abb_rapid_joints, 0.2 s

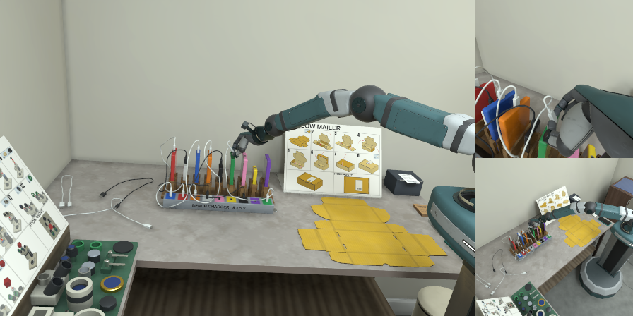R joints 53 77 45 9 44, 582 -644 171, 53 -1 -85, 5 -100 4, 1, tips 17 35 107, 19 59 108, 7 44 67. Torso joints 767. Base. Camera 695 742 707, -9 -93 -37, -99 6 10
MoveAbsJ [53.3,76.8,45.0,8.8,44.3], vmax, fine, tool0;
g_MoveTo 1.4;
Set_thumb [17.4,34.9,107.2];
Set_index [18.6,58.6,108.0];
Set_middle [6.5,44.1,67.2];
Set_torso [767.3];
Set_base [0.0,0.0,0.0];

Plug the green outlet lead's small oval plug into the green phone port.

MoveAbsJ [53.1,77.3,43.9,9.5,44.3], vmax, fine, tool0;
g_MoveTo 0.0;
Set_thumb [18.5,39.5,105.9];
Set_index [19.2,54.1,105.6];
Set_middle [6.5,44.1,67.4];
